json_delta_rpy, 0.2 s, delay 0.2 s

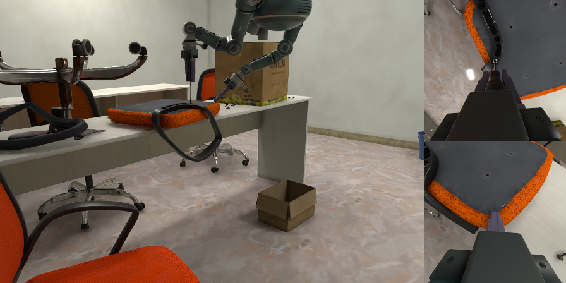R 305 131 832, 46 53 -71, 76 -65 0, 0. L 241 351 961, 0 0 -100, 100 -5 0, 30. Camera -1031 1351 1075, 72 -64 -25, -67 -74 -1

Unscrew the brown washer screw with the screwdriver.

{"left": {"position": {"x": -1.2, "y": 0.9, "z": 0.2}, "rotation": {"roll": -0.1, "pitch": 0.1, "yaw": -25.3}, "grip": 0.00}}
